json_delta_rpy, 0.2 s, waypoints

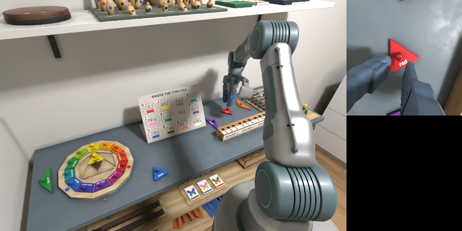R 429 -520 883, -4 3 -100, -87 48 5, 22. Base. Camera 68 364 1467, 53 -61 -59, -75 -66 1

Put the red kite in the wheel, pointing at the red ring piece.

{"arm": {"position": {"x": 0.7, "y": -9.8, "z": -6.0}, "rotation": {"roll": -0.6, "pitch": 0.1, "yaw": -0.9}}, "base": {"forward": 0.0, "left": 0.1, "turn_left": 0.0}}
